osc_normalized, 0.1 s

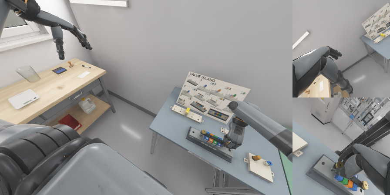R 539 -277 110, 0 0 -100, -100 -1 0, 19, tips 18 29 123, 25 66 124, 6 64 123, -13 40 65. L 331 509 552, 0 0 -100, -100 0 0, 96, tips 17 13 122, 29 -106 123, 6 -107 125, -18 -107 121. Base. Camera 120 41 720, 58 35 -74, 51 -86 0

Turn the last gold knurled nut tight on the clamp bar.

[-0.001, 0.000, -0.003, 0.004, 0.000, -0.341, 0.95, 0.002, 0.022, -0.012, -0.003, -0.016, -0.007, 0.000, -0.008, -0.005, 0.000, 0.000, -0.010, 0.000, 0.000, 0.000, 0.000, 0.000, 0.000, -1.00, 0.000, 0.000, 0.000, 0.000, 0.000, 0.000, 0.000, 0.000, 0.000, 0.000, 0.000, 0.000, 0.000, 0.000, 0.000]
